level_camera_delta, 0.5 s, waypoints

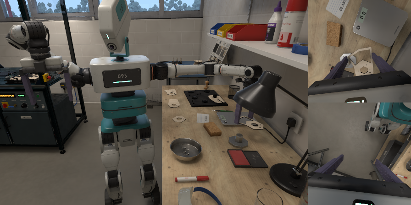R -412 285 686, 0 100 0, 97 0 23, 128. L 474 502 883, 0 100 0, 89 0 47, 97. Base. Camera 592, -1 41 91, 100 2 0

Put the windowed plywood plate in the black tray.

R500500500 L500501500500500500490 B490500521
